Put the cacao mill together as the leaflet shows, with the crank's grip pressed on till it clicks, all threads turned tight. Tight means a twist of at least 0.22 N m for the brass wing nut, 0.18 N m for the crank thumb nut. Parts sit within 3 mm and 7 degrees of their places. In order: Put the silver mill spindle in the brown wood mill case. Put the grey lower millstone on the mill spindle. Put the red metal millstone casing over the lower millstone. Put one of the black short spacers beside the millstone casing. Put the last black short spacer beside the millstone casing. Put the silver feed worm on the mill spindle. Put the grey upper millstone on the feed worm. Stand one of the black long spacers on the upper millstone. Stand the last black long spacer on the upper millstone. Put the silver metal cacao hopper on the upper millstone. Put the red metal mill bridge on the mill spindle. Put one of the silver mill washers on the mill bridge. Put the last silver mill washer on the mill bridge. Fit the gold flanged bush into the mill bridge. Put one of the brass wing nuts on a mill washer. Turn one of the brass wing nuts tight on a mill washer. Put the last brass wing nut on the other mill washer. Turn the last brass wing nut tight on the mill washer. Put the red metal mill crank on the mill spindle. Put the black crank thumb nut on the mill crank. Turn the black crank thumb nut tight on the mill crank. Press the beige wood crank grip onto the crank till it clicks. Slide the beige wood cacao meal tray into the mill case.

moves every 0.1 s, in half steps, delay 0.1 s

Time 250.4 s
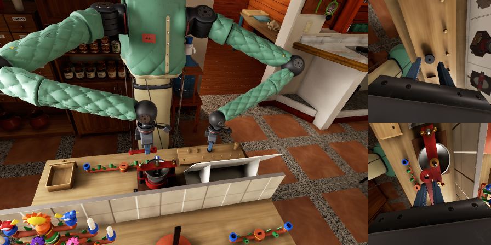C540 R473676405500600500519500402016e350591411 L557728468499600500473500404042e654613521

R501498489
R497506499
R496508501
R497506503
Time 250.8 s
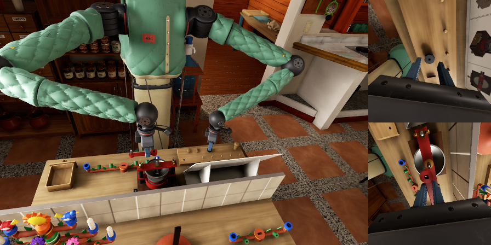C540 R473677404500600500519500402016e351591411 L557728468499600500473500404042e654613521

hold
hold
R498496501
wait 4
R499498503
R504498499
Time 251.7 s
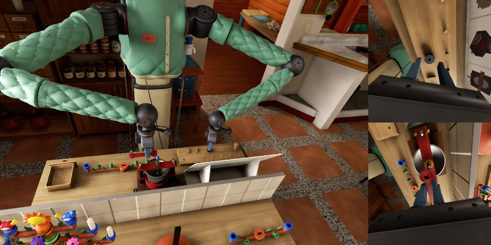C540 R473677404500600500519500402016e351591411 L557728468499600500473500404042e654613521

R508500498
R508498498
R508500498
R508498498
